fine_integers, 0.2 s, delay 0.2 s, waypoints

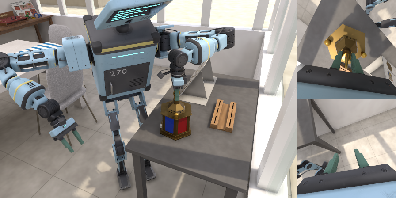R 381 -346 100, 47 35 -81, 59 -81 0, 50. L 359 179 217, 0 0 -100, -94 34 0, 27. Base. Camera 1166 -259 806, -79 28 -55, 36 93 -4
38135,-34617,10017,-26787,-8726,-8670,4962,35931,17855,21731,18075,-25691,44,2719,0,0,0

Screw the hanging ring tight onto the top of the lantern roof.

38103,-34621,9913,-26795,-8721,-8603,4962,35930,17844,21742,5283,-30951,49,1566,-14,15,1
